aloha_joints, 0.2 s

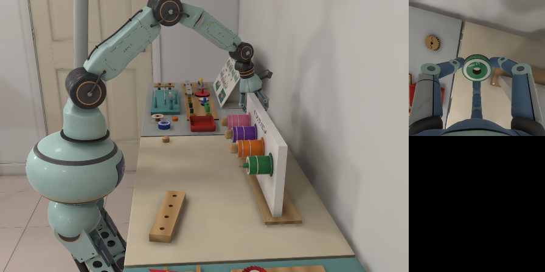R joints -20 38 82 -5 36 130, 619 220 143, 31 9 -95, -26 -95 -17, 51, tips 0 -33 146, 29 17 146, -29 16 146. Torso joints 306. Base. Camera 259 -1467 729, 8 92 -38, 100 -8 1
[-0.348, 0.669, 1.426, -0.093, 0.631, 2.267, 0.36, 0.000, -0.033, 0.146, 0.029, 0.017, 0.146, -0.029, 0.016, 0.146, 0.306, 0.000, 0.000, 0.000]

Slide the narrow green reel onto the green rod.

[-0.323, 0.512, 1.581, -0.169, 0.427, 2.472, 0.26, 0.000, -0.023, 0.143, 0.015, 0.009, 0.141, -0.014, 0.008, 0.141, 0.306, 0.000, 0.000, 0.000]
